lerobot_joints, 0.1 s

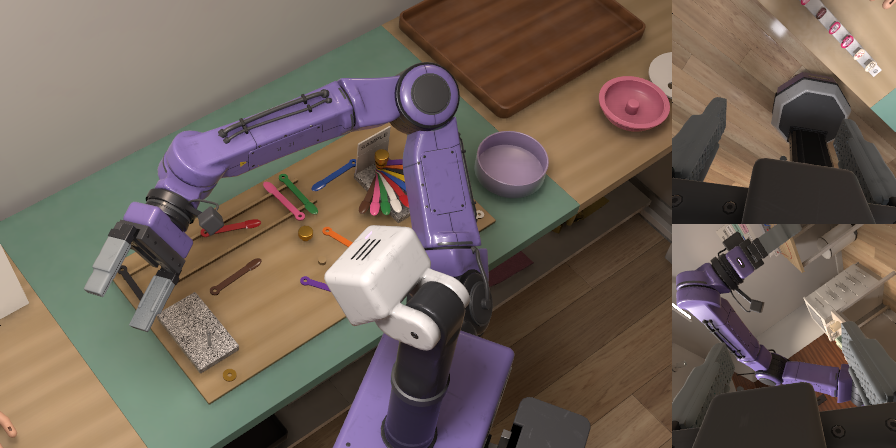R joints 147 48 52 111 28 -47 46, 445 -8 449, 3 97 -26, -37 -23 -90, 94. L joints 152 34 33 88 -11 -101 57, 520 266 325, 0 0 -100, 0 -100 0, 94. Torso joints 724. Base. Camera -49 624 1655, 19 -57 -80, -93 -37 4
{"right_j1.pos": 146.9, "right_j2.pos": 47.9, "right_j3.pos": 51.5, "right_j4.pos": 110.6, "right_j5.pos": 28.5, "right_j6.pos": -47.2, "right_j7.pos": 46.2, "right_grip.pos": 100, "left_j1.pos": 151.7, "left_j2.pos": 33.9, "left_j3.pos": 33.2, "left_j4.pos": 88.1, "left_j5.pos": -11.1, "left_j6.pos": -101.2, "left_j7.pos": 57.3, "left_grip.pos": 100, "t1.pos": 723.8, "forward.pos": 0.0, "left.pos": 0.0, "turn_left.pos": 0.0}

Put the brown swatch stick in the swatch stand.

{"right_j1.pos": 145.5, "right_j2.pos": 51.0, "right_j3.pos": 48.0, "right_j4.pos": 112.2, "right_j5.pos": 34.9, "right_j6.pos": -23.0, "right_j7.pos": 30.6, "right_grip.pos": 100, "left_j1.pos": 151.7, "left_j2.pos": 33.9, "left_j3.pos": 33.2, "left_j4.pos": 88.1, "left_j5.pos": -11.0, "left_j6.pos": -101.3, "left_j7.pos": 57.3, "left_grip.pos": 100, "t1.pos": 723.8, "forward.pos": 0.0, "left.pos": 0.0, "turn_left.pos": 0.0}
